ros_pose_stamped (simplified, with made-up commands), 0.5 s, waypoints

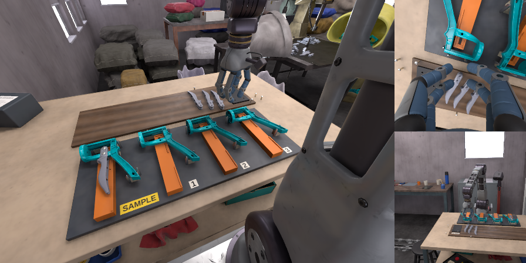R 733 -127 89, 0 -2 -100, -32 95 -2, 26, tips 18 -21 146, 18 21 147, -18 21 147, -18 -21 147. Base. Head -22 42. Camera 327 159 359, 69 -27 -68, -37 -93 0
pose: {position: {x: 0.7334, y: -0.1266, z: 0.0887}, orientation: {x: 0.160, y: -0.987, z: 0.008, w: 0.001}}
gripper: {position: 0.0257}
thumb: {thumb_x: 0.0182, thumb_y: -0.0210, thumb_z: 0.1463}
index: {index_x: 0.0184, index_y: 0.0207, index_z: 0.1466}
middle: {middle_x: -0.0184, middle_y: 0.0207, middle_z: 0.1466}
ring: {ring_x: -0.0184, ring_y: -0.0207, ring_z: 0.1468}
base: {forward: 0.0000, left: 0.0000, turn_left: 0.000}
head: {pan: -0.377, tilt: 0.742}

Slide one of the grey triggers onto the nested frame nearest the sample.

pose: {position: {x: 0.8913, y: -0.0468, z: 0.0725}, orientation: {x: 0.045, y: -0.999, z: 0.005, w: -0.003}}
gripper: {position: 0.0255}
thumb: {thumb_x: 0.0182, thumb_y: -0.0208, thumb_z: 0.1471}
index: {index_x: 0.0184, index_y: 0.0208, index_z: 0.1465}
middle: {middle_x: -0.0184, middle_y: 0.0208, middle_z: 0.1466}
ring: {ring_x: -0.0184, ring_y: -0.0206, ring_z: 0.1468}
base: {forward: 0.0000, left: -0.0002, turn_left: 0.000}
